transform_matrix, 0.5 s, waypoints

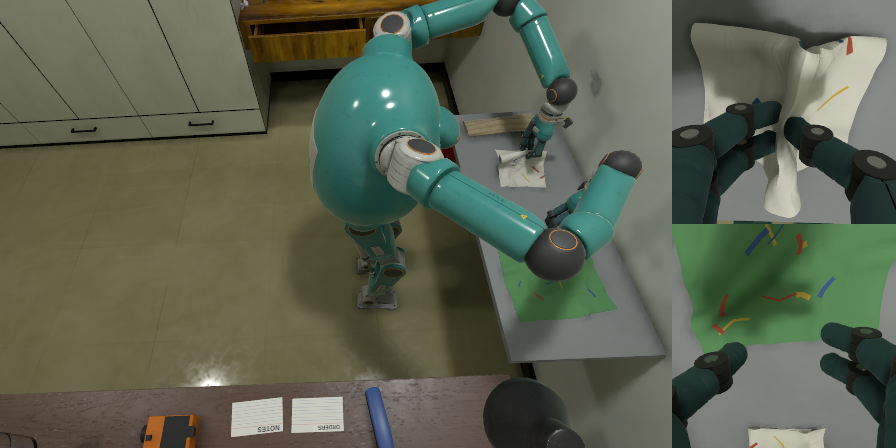R 447 -276 972, 0 0 -100, -100 0 0, 50, tips 0 -34 146, 12 33 147, -12 33 147. L 464 41 904, 0 -2 -100, 3 -100 2, 0, tips 0 8 145, 12 -9 146, -12 -9 146. Base. Camera -124 -782 1840, -3 53 -85, 100 -2 -5
right matrix: 0.002 -1.000 -0.005 0.447 -1.000 -0.002 -0.002 -0.276 0.002 0.005 -1.000 0.972; gripper: 0.050; thumb: 0.000 -0.034 0.146; index: 0.012 0.033 0.147; middle: -0.012 0.033 0.147
left matrix: 1.000 0.029 -0.003 0.464 0.029 -0.999 -0.017 0.041 -0.004 0.017 -1.000 0.904; gripper: 0.000; thumb: 0.000 0.008 0.145; index: 0.012 -0.009 0.146; middle: -0.012 -0.009 0.146
base: 0.000 0.000 0.000

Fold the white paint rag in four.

right matrix: 0.002 -1.000 -0.006 0.447 -1.000 -0.002 -0.002 -0.276 0.002 0.006 -1.000 0.971; thumb: 0.000 -0.033 0.145; index: 0.012 0.032 0.147; middle: -0.012 0.032 0.147
left matrix: 1.000 0.028 -0.006 0.462 0.028 -0.999 -0.017 0.039 -0.006 0.017 -1.000 0.940; thumb: 0.000 -0.013 0.134; index: 0.012 0.007 0.139; middle: -0.012 0.007 0.139
